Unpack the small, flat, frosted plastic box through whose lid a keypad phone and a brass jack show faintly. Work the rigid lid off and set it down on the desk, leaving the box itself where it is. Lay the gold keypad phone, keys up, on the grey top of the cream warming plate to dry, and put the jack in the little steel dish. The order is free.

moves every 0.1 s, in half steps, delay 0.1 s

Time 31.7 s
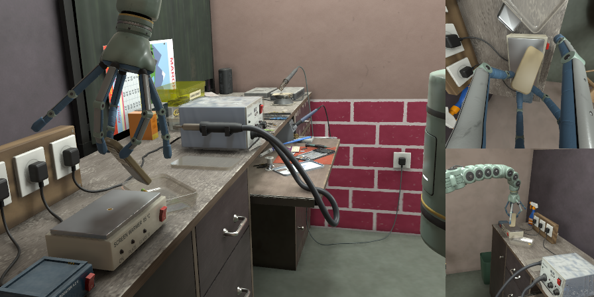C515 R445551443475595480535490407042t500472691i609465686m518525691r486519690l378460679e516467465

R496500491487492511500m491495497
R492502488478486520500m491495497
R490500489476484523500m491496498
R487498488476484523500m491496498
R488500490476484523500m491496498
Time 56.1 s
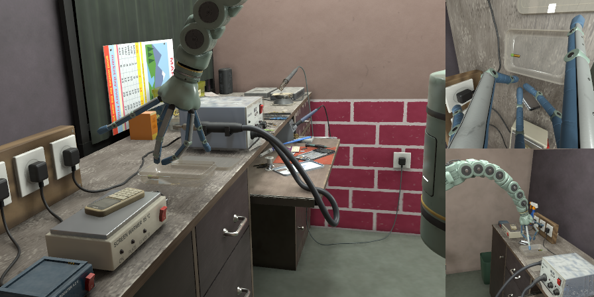C515 R455574510461592511538527412016t500485692i635456668m508511692r492511691l364456668e524468492

R504502525521470503500
R507504523521468503500
R504502522522468505500
R505500524522468505500
R505500524521468503500
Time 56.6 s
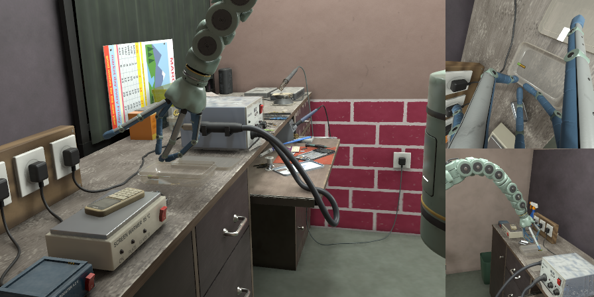C515 R456575516455587517560544434016t500485692i635456668m508511692r492511691l364456668e527468493

R505500524521470503500
R503500523520470504500
R504500521518472505500
R504500513512484501500
R502500504504494500500
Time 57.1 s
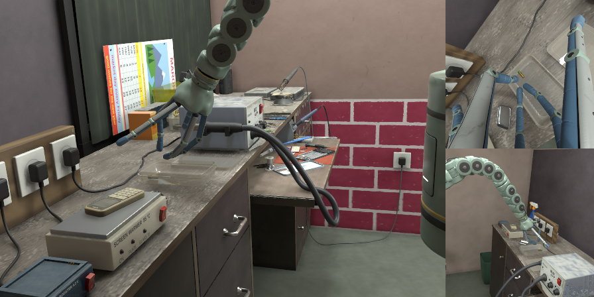C515 R457575522447583519573556461016t500485692i635456668m508511692r492511691l364456668e529468497

hold
hold
R490512503503498496500
R480526505504494496500
R474534506506492495500
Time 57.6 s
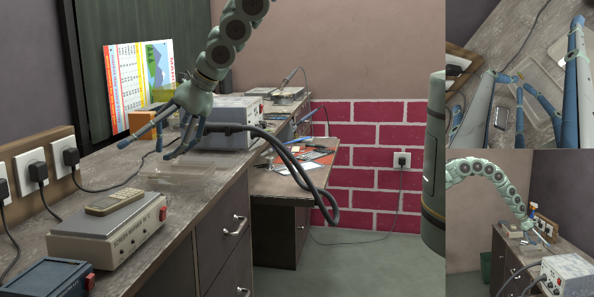C515 R456576523448583520575555464016t500485692i635456668m508511692r492511691l364456668e529469498

R477534507506494495500
R479532506
R481526507
R484522508
R487520504
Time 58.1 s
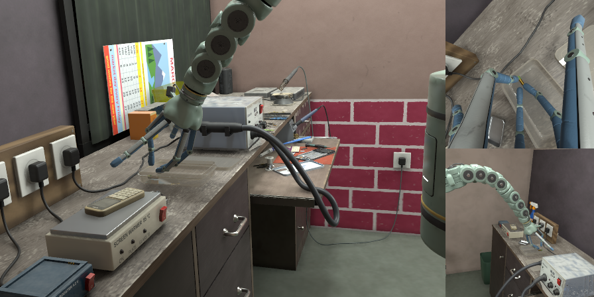C515 R450585525450584520578554468016t500485692i635456668m508511692r492511691l364456668e524479498

R491510504
R496502502
hold
hold
R498502501
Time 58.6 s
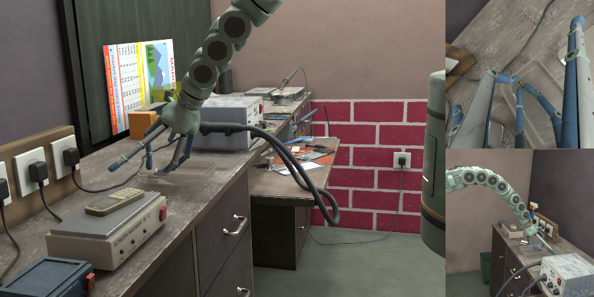C515 R449587525450584520578554468016t500485692i635456668m508511692r492511691l364456668e523482498

R496506502
R495508503
R496506504
R499504503
hold
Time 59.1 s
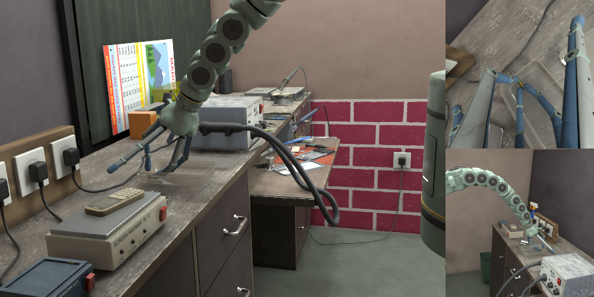C515 R448588526450584520578554468016t500486692i635456668m508511692r492511691l364456668e522483498

Rt500503500i503499497m498498500r502498500l498499498
Rt500505500m497496500r503496500
Rt500505500m497496500
Rt500505500m499499500r501499500
Rt500505500
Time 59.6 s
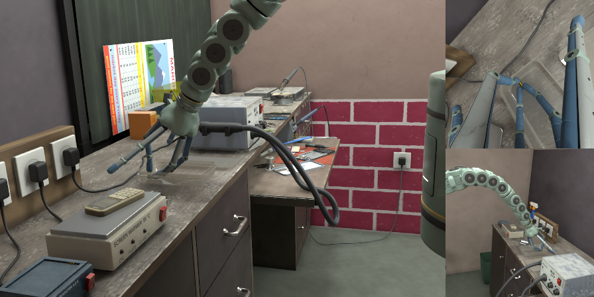C515 R448588526450584520578554468010t500490692i635456669m507510692r493510692l364456668e522484498

Rt500505500
Rt500501499m498497498r502497498
Rt500502498i500500499m497495498r503495498l501500501
Ri498501501l503501502
Ri498501502l504501503
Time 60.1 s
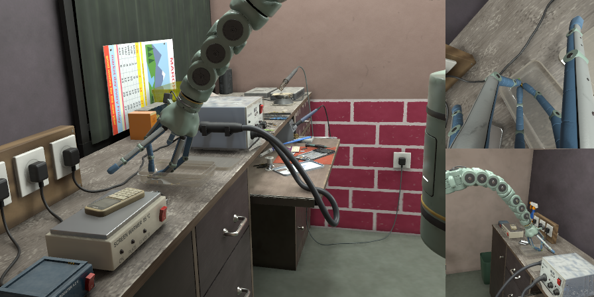C515 R448588526450584520578554468007t500495691i634456669m507510692r493510692l364456668e522484498

Rl503501503
Ri503499498l507502506
hold
Rl502501502
Ri499500501l501500500
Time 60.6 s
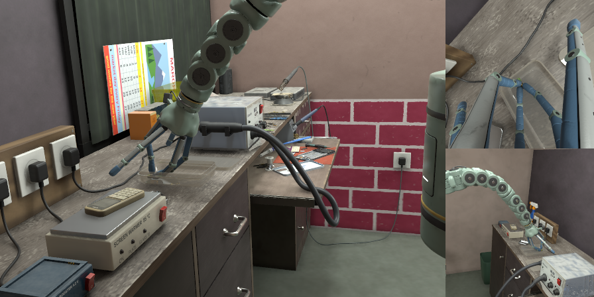C515 R448588526450584520578554468006t500497690i631457672m507510692r493509692l373459675e522484498

Ri498501501l499500499
Ri499500501l499500499
Rl503501502
Ri497501502l503501502
Ri500500499l503501502
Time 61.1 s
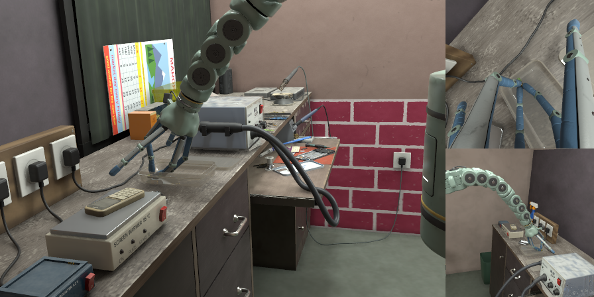C515 R448588526450584520578554468006t500497690i631458673m507510692r493509692l374459676e522484498

Ri501500499
hold
hold
hold
Ri505498496
hold
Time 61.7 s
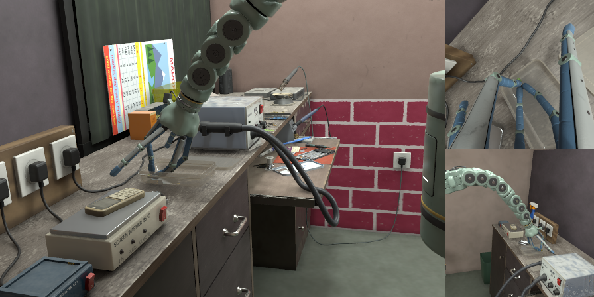C515 R448588526450584520578554468006t500497690i626459677m507510692r493509692l375460677e522484498

hold
hold
hold
hold
hold
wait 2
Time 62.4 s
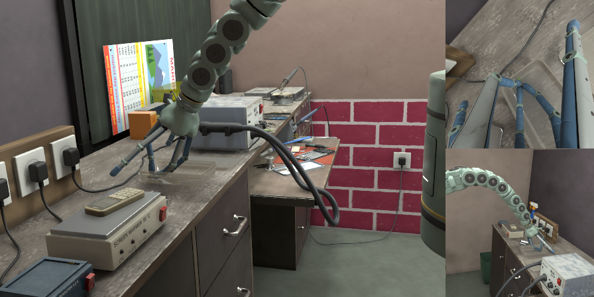C515 R448588526450584520578554468006t500497690i631458673m507510692r493509692l375460677e522484498

hold
hold
hold
hold
hold
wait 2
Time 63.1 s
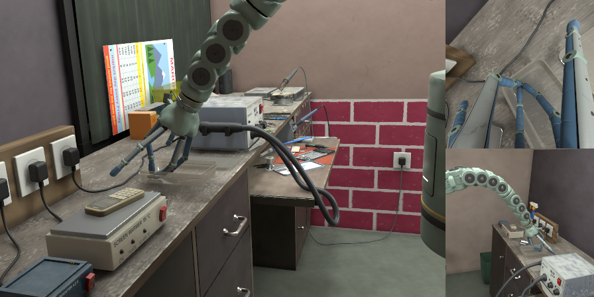C515 R448588526450584520578554468006t500497690i631458673m507510692r493509692l375460677e522484498

hold
hold
hold
hold
hold
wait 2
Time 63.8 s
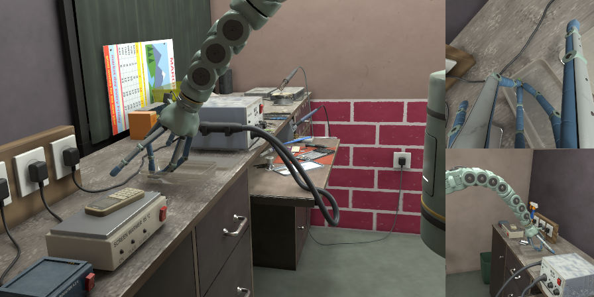C515 R448588526450584520578554468006t500497690i631458673m507510692r493509692l375460677e522484498

hold
hold
hold
hold
hold
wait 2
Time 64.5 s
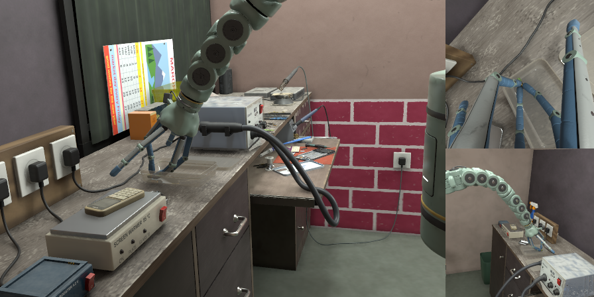C515 R448588526450584520578554468006t500497690i631458673m507510692r493509692l375460677e522484498

hold
hold
hold
hold
hold
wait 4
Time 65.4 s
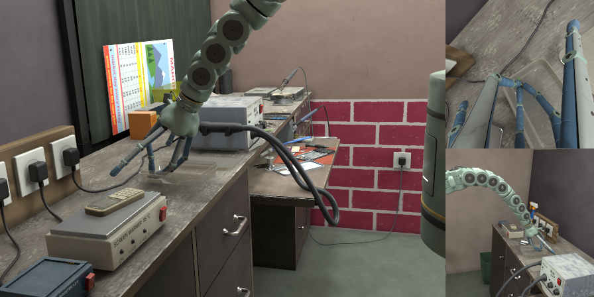C515 R448588526450584520578554468006t500497690i631458673m507510692r493509692l375460677e522484498

hold
hold
hold
hold
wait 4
R512500496498500496500
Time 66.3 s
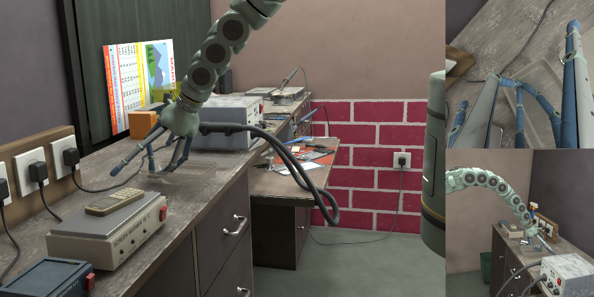C515 R448588526450584520578554468006t500497690i631458673m507510692r493509692l375460677e522484498

R521500494496500491500
R523500493494506487500
R519500493494516487500
R515500495494524487500
R514500497496528487500
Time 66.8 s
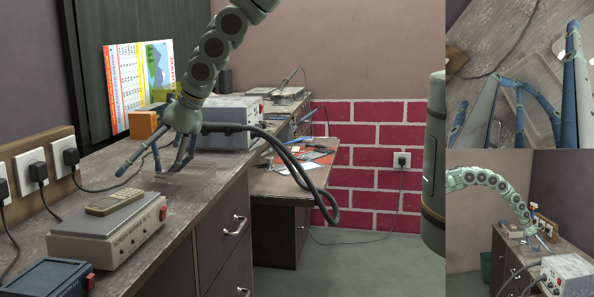C515 R453588524457588519580547462005t500497690i631458673m507510692r493509692l375460677e522481498

R513500500495528489500
R513500498495528489500
R513500498493530490500
R513500498493530490500
R513500498493530490500
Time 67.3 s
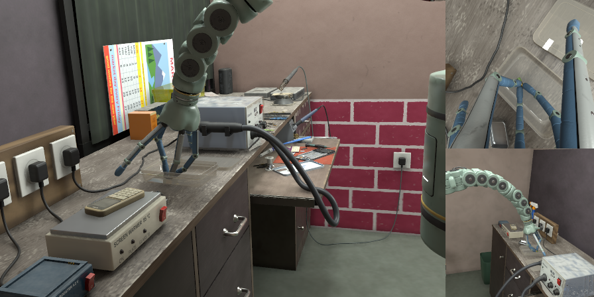C515 R458588524472593523571536440005t500497690i631458673m507510692r494509692l375460677e519482494

R513500498491528491500
R513500500492528493500
R516502501492530493500
R517502498492530493500
R515500499493530495500
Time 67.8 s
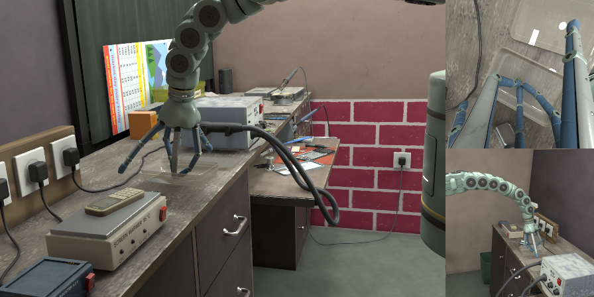C515 R462589524485596522554526420005t500497690i631458673m507510692r494509692l375460677e516485493

R516500501496530497500
R514500497500528500500
R510500497500518500500t500497501i502499498m498497499r501498499l497499498
Rt500493501i505498495m500499499r499501499l491497493
Rt500490501m501501499r498502499l487496489
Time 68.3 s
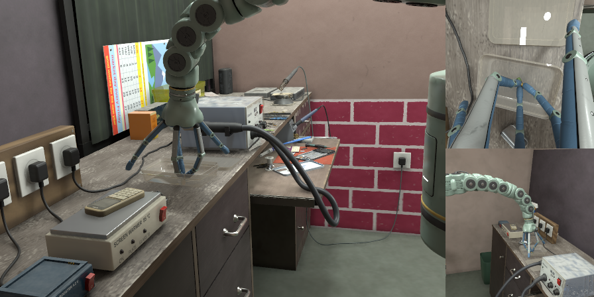C515 R467589523492597521534523409006t500496690i631458673m507510692r494509692l375459676e516486491

Rt500492501r498503500
Ri505498495m501502500
hold
R501490502i503499497
R501478502497496499500t500497500m502502500r498502500
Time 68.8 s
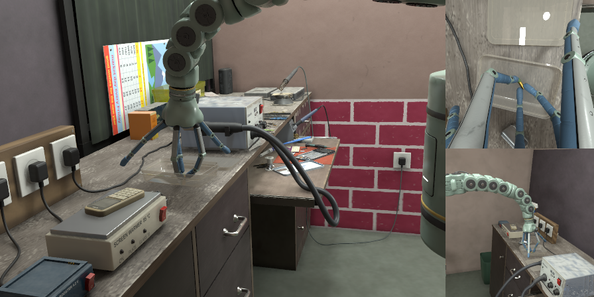C515 R467589523492597521533522408016t500486691i631457672m508512691r491512692l362455666e516486491

R502478504492486497500t500492500m505507500r495507500
R504488507486478494500t500491500m505507500r495507500
R504494509483474493500
R502494508481472494500
R505494506480472492500
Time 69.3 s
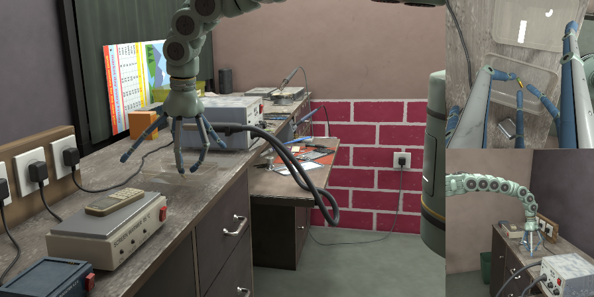C515 R467585524493599512546514413034t500477691i629458674m514519692r486519692l362455665e517484498

R502494508481474494500
R502498504489484496500
hold
hold
hold
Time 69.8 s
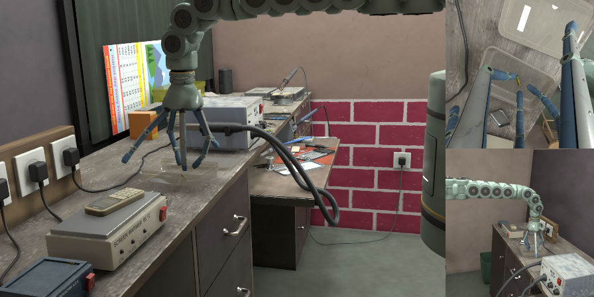C515 R468583524496600499562502421035t500476691i629458674m514519692r486519692l362455665e517490506

R503512496500504500500
R504522494500506500500
R502524495500506500500
R499520498500506500500
R500518500
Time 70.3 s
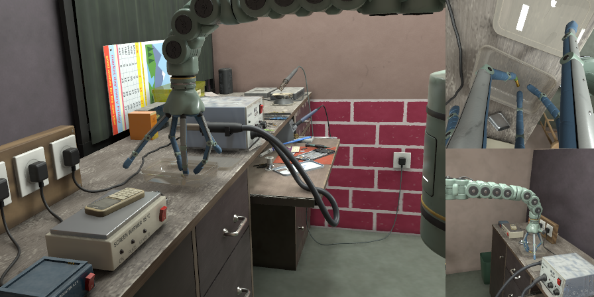C515 R469587523497600499559501420035t500476691i629458674m514519692r486519692l362455665e517491505

R500514500
R498508501
R498504501t500503500i509497491m498498500r502497500
Rt500505500m498497501r503496500
Rt500505500r503496500
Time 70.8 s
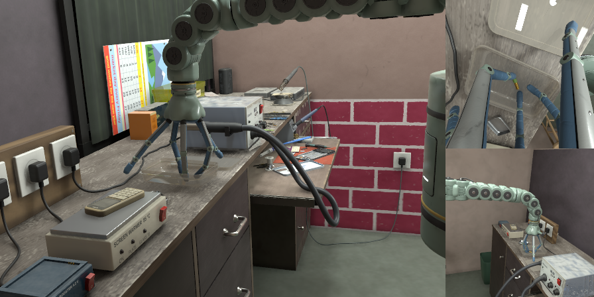C515 R469590523497600499558501418034t500477691i629458674m514519691r486519692l362455665e516494505

Rt500505500m498497501r503496500
Rt500500499m497496500r500499500
Rm497496500
Rt500499499m497496500
Rm497496500
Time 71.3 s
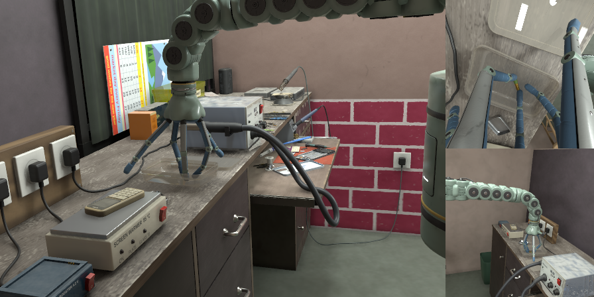C515 R469590523497600499558501418027t500480692i631457672m511514691r488517692l362455665e516494505

Rt500499501
Rm498497501
Rm498497500
Rm498497501
Rm497496500
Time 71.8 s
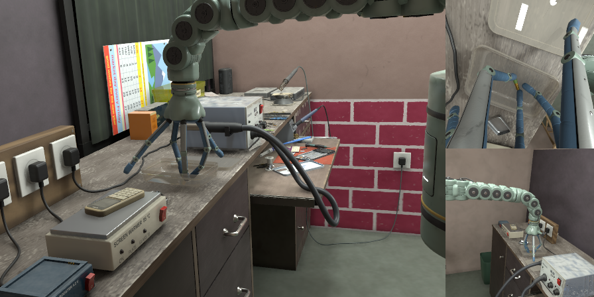C515 R469590523497600499558501418023t500478692i631457672m507509691r488516692l362455665e516494505

hold
Rm497496500
Rm497496500
Rt500506498i505498495m499498499r503496499l503501502
Ri502499498m499499499l507502506
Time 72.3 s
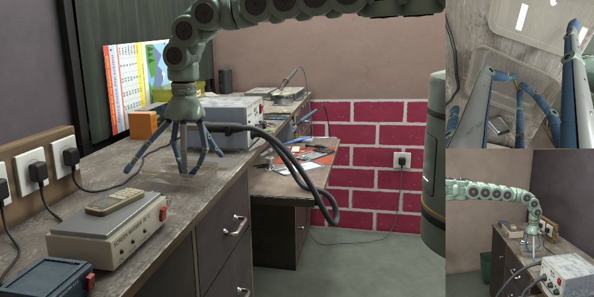C515 R469590523497600499558501418018t500478692i631457672m502503691r488516692l362455665e516493505

Rt500506498i501500500l507502506
Rt500504499i499500500l506502505
Rr503496499l507502505
Ri496501503l507502505
Ri492502506
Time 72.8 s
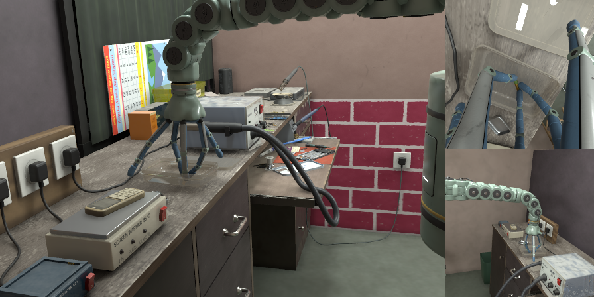C515 R469590523497600499558501418015t500481691i630458673m502502690r488516691l370458672e516494505

R498500501l504501503
R498484501
R498466501
R500448500500504500500e502464495
R500446496498508501500r504495498l501500501e506462490
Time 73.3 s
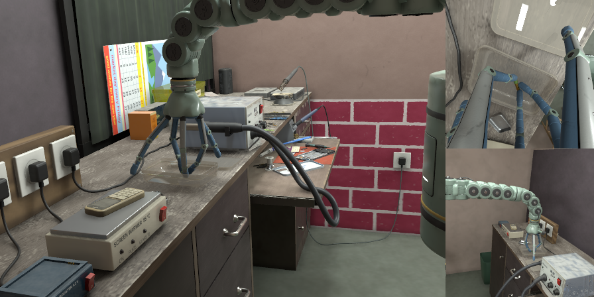C515 R469586523497600499558501418015t500481691i622460679m502502690r488516692l377460678e517491505

R491456473498516501500e496468479
R481470449496524502500e493478468
R470484426496528502500e488492453
R466494414496528502500e485506443
R463500409496526502500
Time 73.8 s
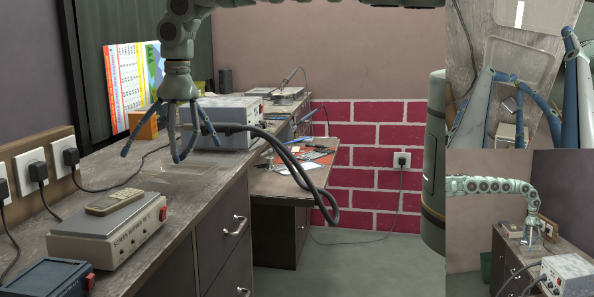C515 R465576513494600498543500410015t500481691i622460679m502502690r488516692l378460679e516483498

R463502409496526502500
R465508417497528504500
R472520427497526504500
R482528455497520504500
R491528482497514504500
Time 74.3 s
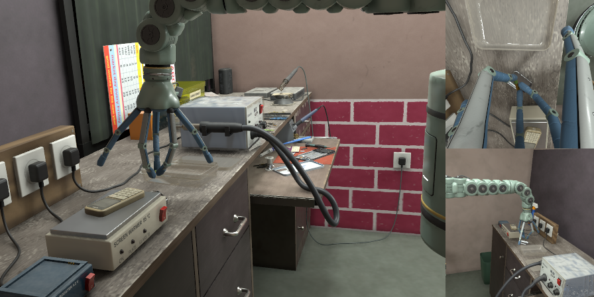C515 R456578491492600497520499402015t500481691i622460679m502502690r488516692l378460679e512488483

R498516496
R501504497498502501500r505496498
R500500500r505496498
Rr505496498
R500502500r505496498
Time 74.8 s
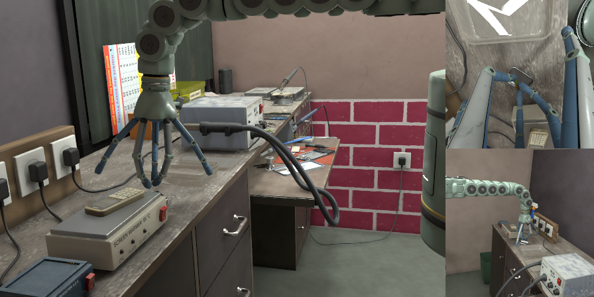C515 R454582488490599496513497401015t500481691i622460679m502502690r488516692l378460679e511491482

R499514498r505496498
R496526497r505496498
R495528498r505496498
R497524499r505496498
R501522502r505496498
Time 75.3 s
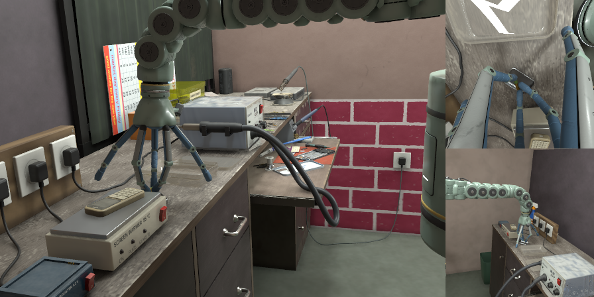C515 R454586488490599496513497401015t500481691i622460679m502502690r488516692l378460679e511495482

R501518502t500503500r504497499
R501510502t500501500r501499500
Rt500499500r500501500
R500502500m501501500r499501500
Rt500497500m502502500
